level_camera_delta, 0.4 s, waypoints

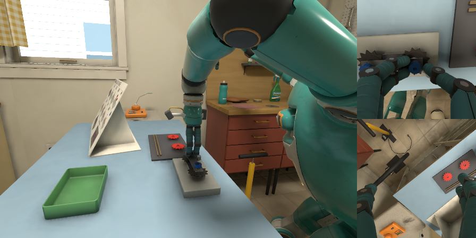R 167 -23 905, 0 100 0, -42 0 -91, 126, tips 0 -75 146, 12 74 147, -12 74 147. L 45 244 533, 0 100 0, -9 0 100, 21, tips 0 20 145, 12 -18 146, -12 -18 146. Base. Camera 318, 1 26 97, 100 -3 0

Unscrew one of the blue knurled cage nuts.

R500499500 L503500499500609500499t500500500i500500500m500500500 B500500500
